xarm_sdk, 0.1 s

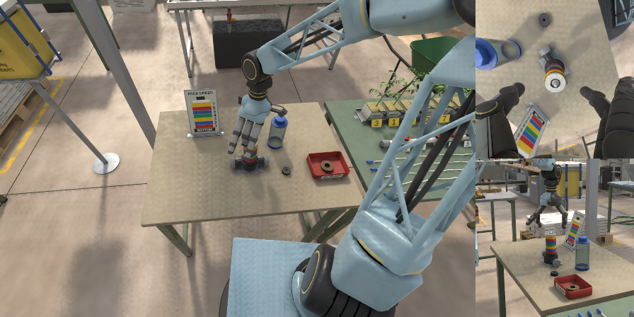R 562 189 223, -1 1 -100, -92 40 1, 107, tips 0 -70 176, 30 119 162, 0 60 178, -30 124 157. Camera 12 209 827, 58 4 -82, 7 -100 0
arm.set_servo_cartesian([561.6, 188.8, 222.9, 179.2, 0.4, -113.4])
arm.set_gripper_position(599)
arm.move_thumb(0.0, -70.1, 176.0)
arm.move_index(30.3, 119.3, 161.7)
arm.move_middle(0.0, 60.5, 178.1)
arm.move_ring(-30.3, 124.5, 157.2)

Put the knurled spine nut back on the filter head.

arm.set_servo_cartesian([557.2, 155.4, 228.8, 179.2, 0.3, -107.9])
arm.set_gripper_position(501)
arm.move_thumb(0.0, -62.1, 176.0)
arm.move_index(30.3, 124.4, 156.3)
arm.move_middle(0.0, 48.5, 178.1)
arm.move_ring(-30.3, 124.4, 157.3)
